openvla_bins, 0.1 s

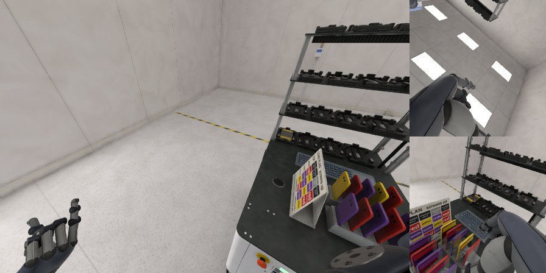R 677 148 343, -40 59 70, 16 -71 69, 46, tips 15 6 126, 15 90 128, 6 44 72, -10 40 64, -21 39 58. L -351 179 318, -39 -87 30, -90 42 7, 72, tips 15 12 123, 15 -106 123, 6 -44 74, -10 -41 66, -22 -39 59. Base. Head -20 34. Camera 599, 0 -82 -57

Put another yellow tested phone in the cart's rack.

131 134 125 121 132 140 102 128 136 128 128 120 129 128 128 126 128 128 126 128 128 126 128 128 128 128 128 128 190 128 128 128 128 128 128 128 128 128 128 128 128 128 128 128 128 128 128 128 128
